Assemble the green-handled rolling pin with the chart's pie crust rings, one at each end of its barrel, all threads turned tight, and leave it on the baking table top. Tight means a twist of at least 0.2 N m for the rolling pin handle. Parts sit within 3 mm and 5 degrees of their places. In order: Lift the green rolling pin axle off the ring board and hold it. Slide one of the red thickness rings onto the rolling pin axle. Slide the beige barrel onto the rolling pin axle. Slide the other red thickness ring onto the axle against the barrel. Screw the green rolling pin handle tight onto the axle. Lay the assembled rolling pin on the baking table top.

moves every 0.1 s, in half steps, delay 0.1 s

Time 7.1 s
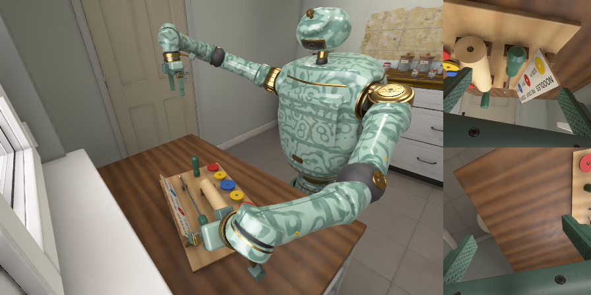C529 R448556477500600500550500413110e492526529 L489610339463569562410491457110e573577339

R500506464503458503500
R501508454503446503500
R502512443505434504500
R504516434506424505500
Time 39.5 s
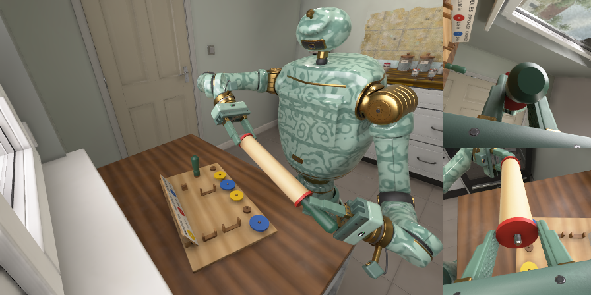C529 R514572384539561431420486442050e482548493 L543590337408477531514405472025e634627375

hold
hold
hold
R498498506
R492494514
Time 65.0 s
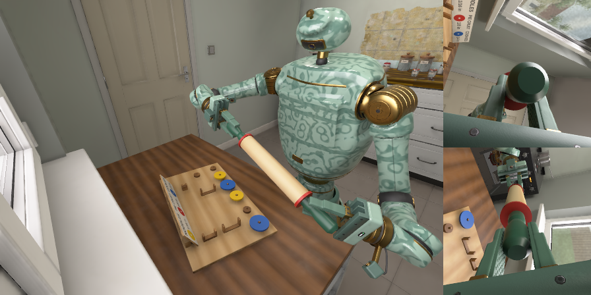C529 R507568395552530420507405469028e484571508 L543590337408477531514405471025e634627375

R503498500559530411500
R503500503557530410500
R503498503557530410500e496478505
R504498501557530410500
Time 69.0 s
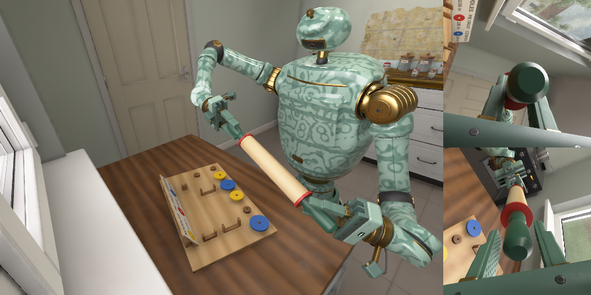C529 R508568394553529420503406467043e490518501 L543590337408477531514405471025e634626375

R502498501444470586500
R502498501443468587500
R502498501443468587500
R500498503443468587500
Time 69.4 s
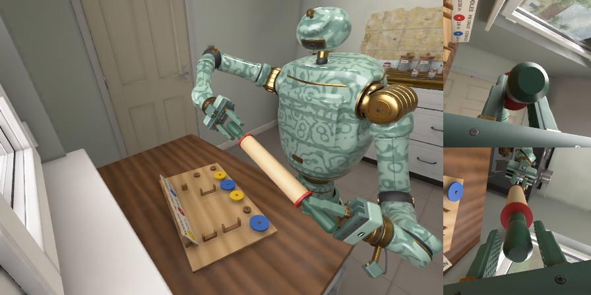C529 R508568394553530420562422511043e487525505 L543590337408477531514405471025e634626375

R500498503443468587500
R502498501443468587500
R500498500443468587500
R502500501443468587500
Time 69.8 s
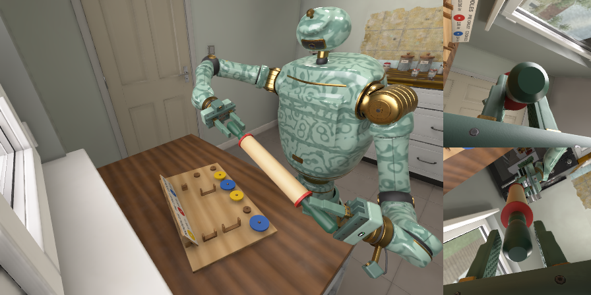C529 R508568394552530420585486551043e485533508 L543590337408477531514405471025e634626375

R502498501441468589500
R502498501443468587500
R502498501443468587500
R502500501443468587500
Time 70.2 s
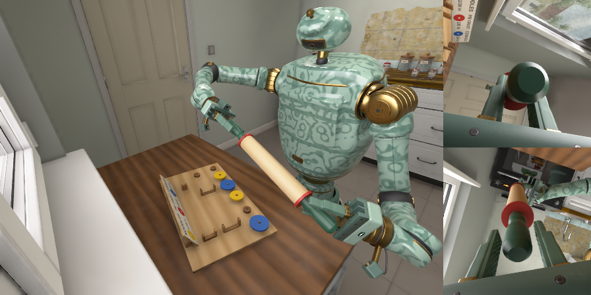C529 R508568394552530420555559558043e483541510 L543590337408477531514405471025e634626375

R502498501443466587500
R500498500443468587500
R500498500441468586500
R502498501441468586500
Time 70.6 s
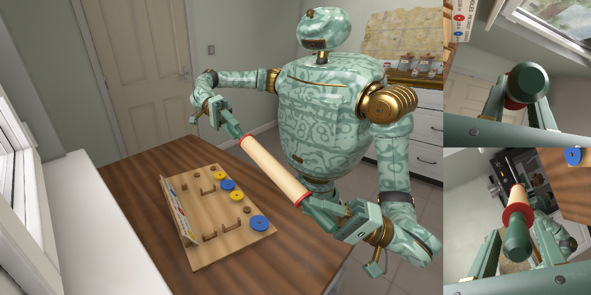C529 R508568394552530420491595530043e482549510 L543590337408477531514405471025e634626375

R502500501443468587500e500526500
R502500501443468587500
R503498503443468587500
R502498501443468587500
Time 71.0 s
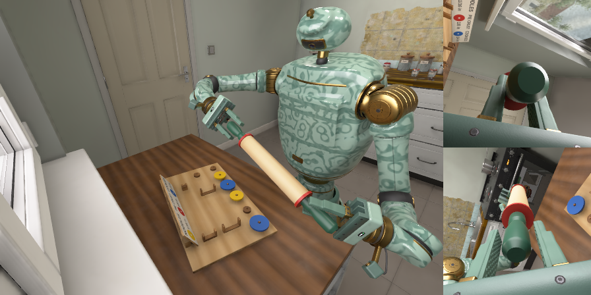C529 R508568394552530420432571482043e482555510 L543590337408477531514405471025e634626375

R502498501443468587500
R502498501443468587500
R502500501443468587500e501522498
R502500501443468587500
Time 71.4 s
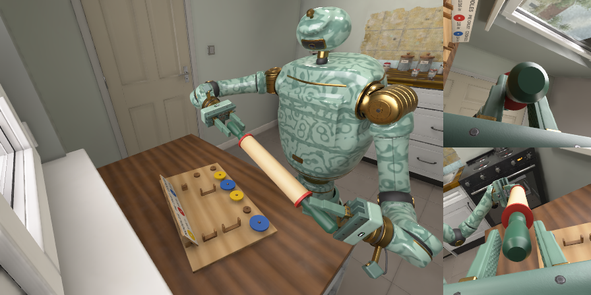C529 R508568395552530420416503446043e483562510 L543590337408477531514405471025e634626375

R500498500441468589500
R502498501441468589500
R502498501443466587500
R502498501443466587500
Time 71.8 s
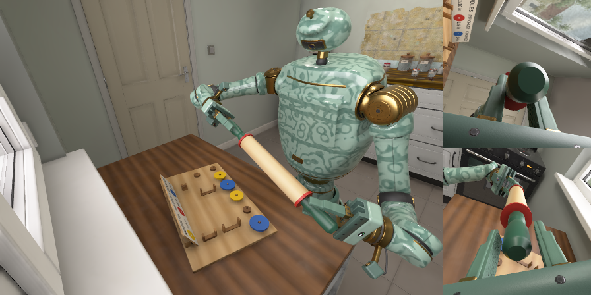C529 R508568395552530420452433444043e483567509 L543590337408477531514405471025e634627375

R500500500441468589500e503514497
R502500501443468587500
R502498501443468587500
R502498501445470581500
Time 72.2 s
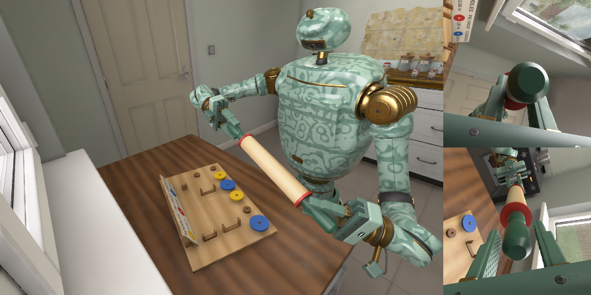C529 R508568395552530420518405476043e484570508 L543590337408477531514405471025e634627375

R502498501466480552500
R502498501487492520500
hold
hold
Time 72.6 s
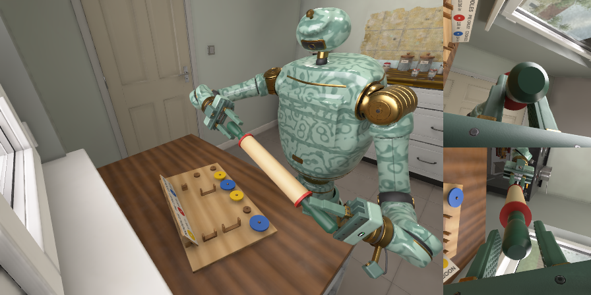C529 R508568395553529420548413500043e485573507 L543590337408477531514405471025e634627375

R502500501500502500460
R502500501500500500460
R502498501500500500471
hold
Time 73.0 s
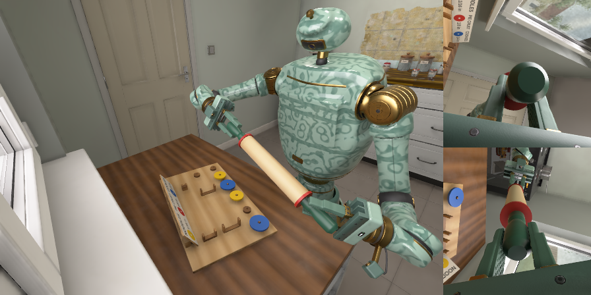C529 R508568395552529420548413500028e485573507 L543590337408477531514405472025e634627375

R502498501505502494500
R500500500524512463500
R502500501546524430500
R502498501556530414500e495480506
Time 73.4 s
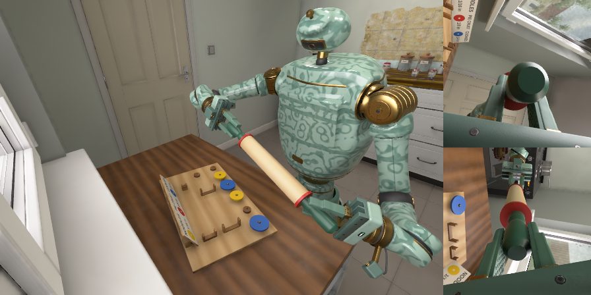C529 R507568394552530420531406486028e484572507 L543590337408477531514405471025e634627375

R503498503559532411500
R503498503560532410500
R502498501558530408500
R503498500557530410500
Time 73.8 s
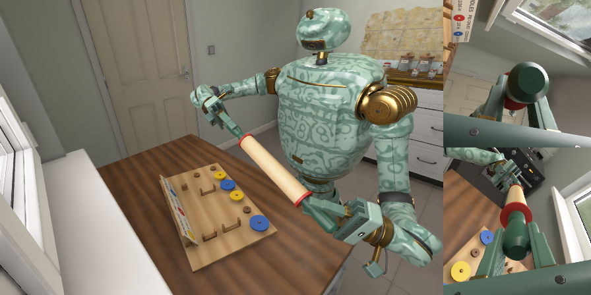C529 R508568394552530420463423448028e484568509 L543590337408477531514405471025e634627375

R504498501557530410500
R504498501557530410500e497476503
R503498503557530410500
R502498501557532410500
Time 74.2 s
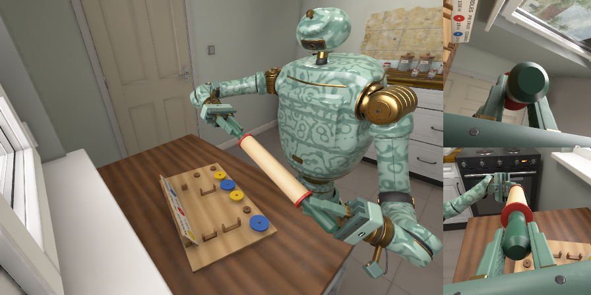C529 R508568394552530420419488443028e483564510 L543590337408477531514405471025e634627375

R503498500558532408500
R503498500557530410500
R504498501557530410500
R504498501557530410500e499470502
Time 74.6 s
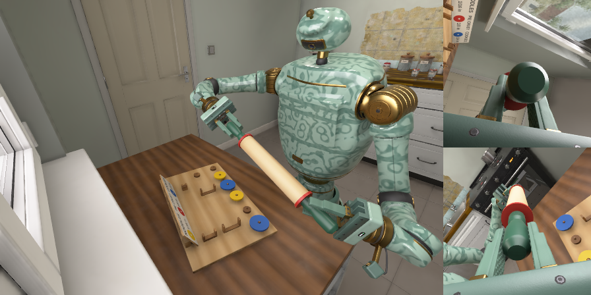C529 R507568394552531420425562475028e482558510 L543590337407477531514405471025e634627375

R504498501558532408500
R504498501558532408500
R503498500557530410500
R503498500556530409500
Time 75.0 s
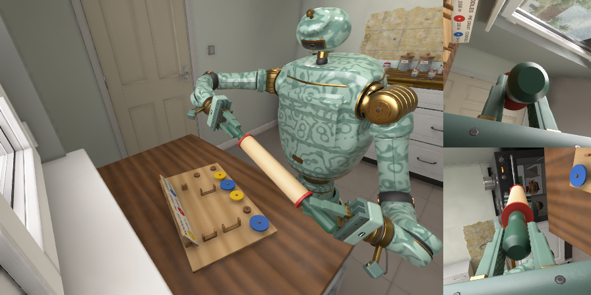C529 R508568394551531420480595524028e482551511 L543590337408478531514405471025e634627375

R503498500556532409500
R504498501557532410500
R503498500557532410500
R503498500556532411500
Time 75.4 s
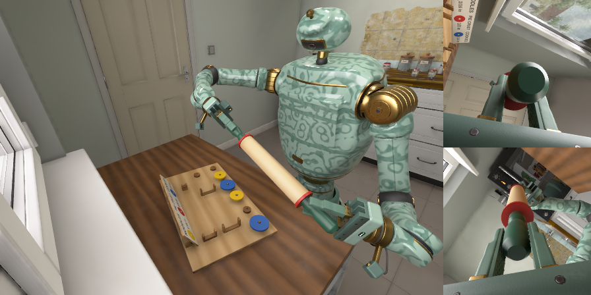C529 R508568394552531420548567557028e483544510 L543590337408478531514405472025e634627375

R503498500556532411500e505464491
R503498500557532410500
R503498500557532410500
R503498500556532411500
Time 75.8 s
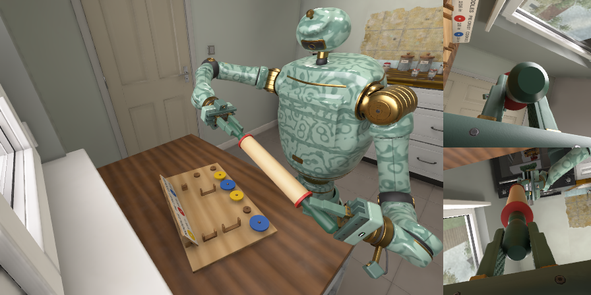C529 R508568394552531420584496554028e484536509 L543590337408478531513405472025e634627375

R503500500557532410500
R503500500557532410500
R503498500555532413500
R504498501547528425500
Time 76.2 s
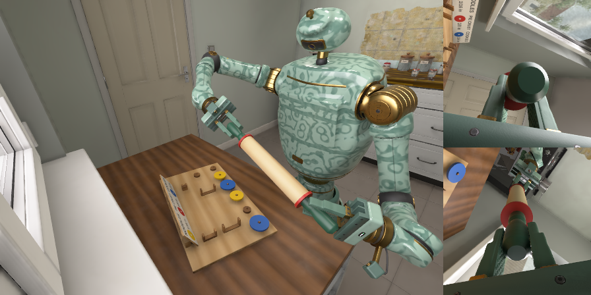C529 R508568394552530420567428516028e486529507 L543590337408478531513405472025e634627375

R503498500539522439500
R503500500529516451500
R503500500523512462500
R504498501518510471500
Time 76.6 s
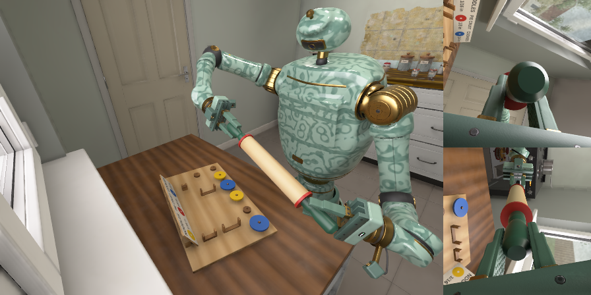C529 R508568394552530420533407486028e488523504 L543590337407479531512405471025e634627374

R504498501513508477500
R503498500507504485500
R503500500
hold
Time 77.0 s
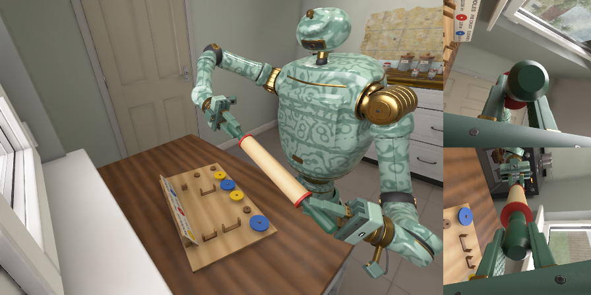C529 R507568394552530420521405478028e488521504 L543590337407479531512405470025e634626374

hold
R503498500501500496522
hold
hold
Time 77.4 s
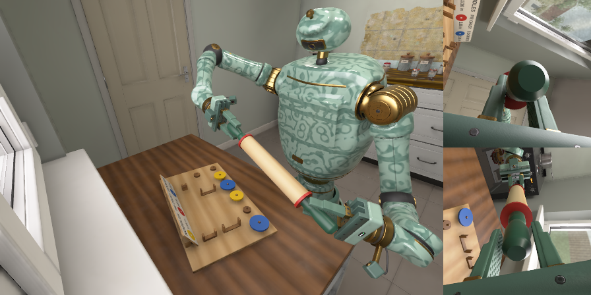C529 R508568394552530420520405477049e488521503 L543590337408478531513405471025e634626374

hold
hold
R498496509
R491492518
R481486533
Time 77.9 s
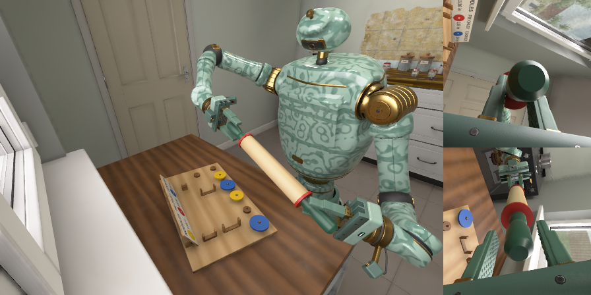C529 R508568395552530420519405477050e488522504 L543590337408477531514405471025e634627375

R472482544
R471480549 L502498504500502500500
R473478543 L501500508497502500500
R483480527 L503506515493504497500
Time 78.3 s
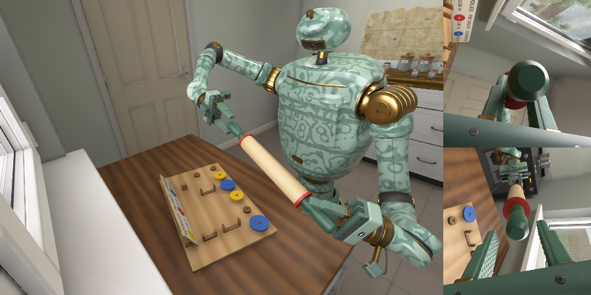C529 R502565403552529420519404477050e490520511 L543590337408478532513405472025e634627374

R490482515 L507512521485506493500
R495482509 L509518528480510489500
R497478507 L508520532476512488500
R497476510 L508522535474512487500
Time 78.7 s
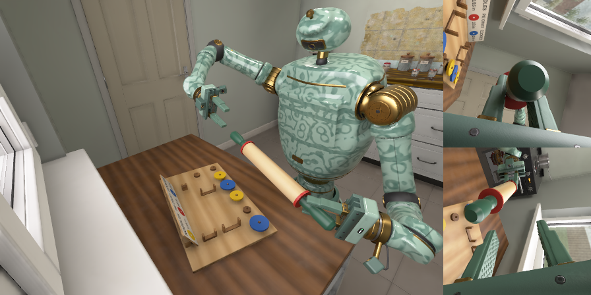C529 R499561407552530420519405477050e491518515 L544593341408488538506402483025e637625372

R497476510 L510524536473512486500
R495478509 L511524534474512487500
R497478507 L511522532476510488500
R497482507 L507518526482508491500
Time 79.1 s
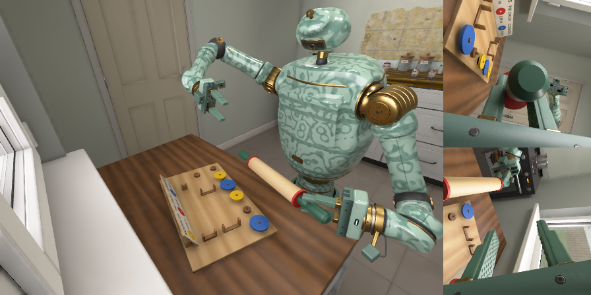C529 R498556409552530420519405477050e493515517 L546599349412509547493400506025e642623369

R498486506 L505514519488506493500
R499492504 L504518511495504496500
L503526505500502500500
L503526503502502501500
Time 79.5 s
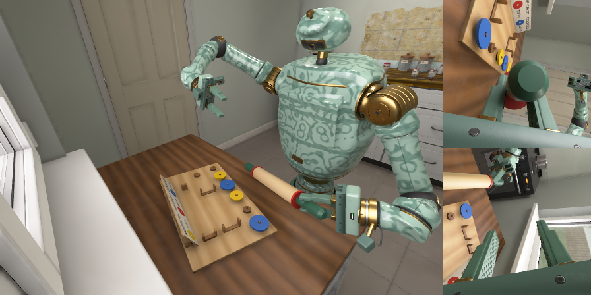C529 R498553410552530420519405477050e494514518 L547603353416521549487403519025e645621367

R502498501 L502520501
L500512500506500499500
L500506500508498493500
R500498500 L500504500510496488500
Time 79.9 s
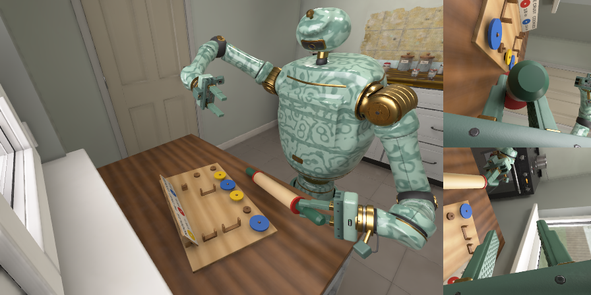C529 R498553410552530420519405477050e494514518 L548609353416521550487403518025e645622370

L501506498512496482500
L501510498516496477500e509486476
L501512498517494473500e510482472
L503512497519494469500e511478468
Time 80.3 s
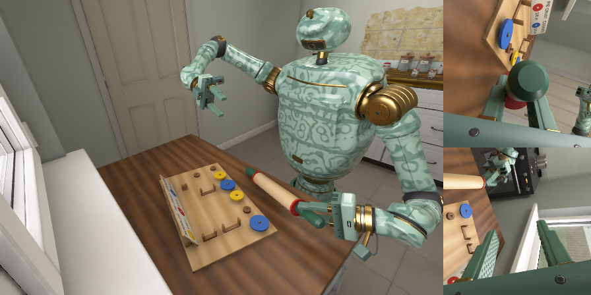C529 R497553410552530420519405477050e494514518 L548611353418529550473404510025e647620366

L504512498519494469500
L504512498519494469500
L503512500521494468500
L503512497521494468500
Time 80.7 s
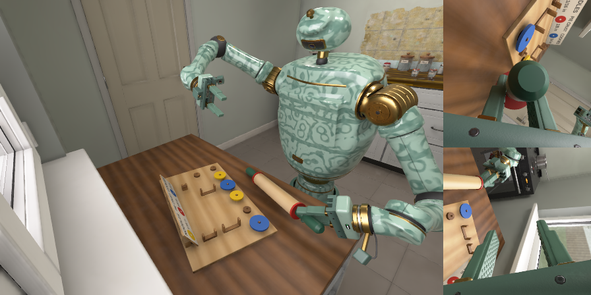C529 R497553410552530420519405477050e494514518 L548614352424541550451413497025e649615359

L503512497519494469500
L504512498521494471500
L504512501521494471500
L503512500522496469500e487472462
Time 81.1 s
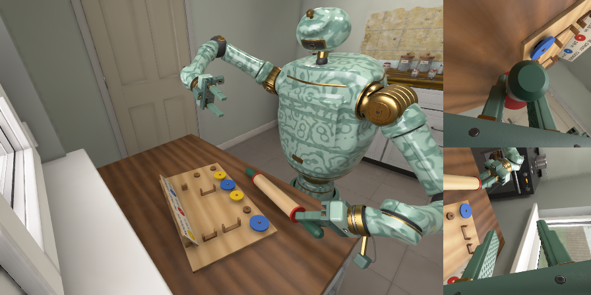C529 R497553410552530420519405477050e494514518 L548618352432551553432428483025e650608350

L502514501522498469500e482474462
L500514500522498469500e482474465
L503512500523498472500
L504512498523498472500
